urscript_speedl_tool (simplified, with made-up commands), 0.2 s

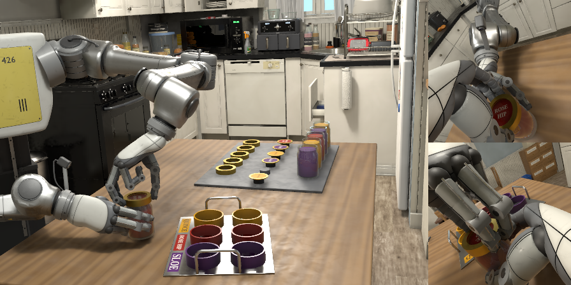R -195 441 1063, 67 47 57, 65 0 -76, 52, tips 13 16 134, 26 84 135, 7 85 135, -11 46 60. L -194 390 1066, 0 100 -1, 94 0 35, 54, tips 13 -14 134, 26 -84 135, 6 -85 135, -11 -46 60. Base. Camera 484, -1 25 97, 100 6 0

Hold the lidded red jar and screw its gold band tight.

right: speedl(in_tool([0.000, 0.000, 0.000, 0.00, 0.00, 0.00]), a=5)
right: rq_move(162)
right: set_thumb([-0.005, 0.000, 0.000])
right: set_index([0.000, 0.000, 0.000])
right: set_middle([0.000, 0.000, 0.000])
right: set_ring([0.000, 0.000, 0.000])
left: speedl(in_tool([-0.001, -0.001, -0.001, -0.01, 0.00, 1.69]), a=5)
left: rq_move(159)
left: set_thumb([-0.005, 0.055, 0.015])
left: set_index([0.000, -0.028, 0.008])
left: set_middle([0.001, -0.023, 0.009])
left: set_ring([0.000, 0.000, 0.000])
set_base([0.000, 0.000, 0.00])
